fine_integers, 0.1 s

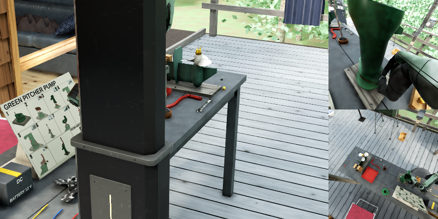R 399 345 863, 33 18 -93, 47 -88 -1, 0, tips 23 41 128, 24 68 131, 8 53 81, -13 49 73. Base. Camera -1212 -683 1761, 82 42 -38, 46 -89 1
39938,34550,86336,-28989,-7222,-5639,26,2278,4084,12832,2437,6779,13141,845,5260,8115,-1335,4943,7266,0,0,0

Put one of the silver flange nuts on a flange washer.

39918,34575,86373,-28993,-7225,-5644,284,2322,3870,12831,2432,6999,13163,845,5263,8131,-1337,4941,7276,-7,0,-1
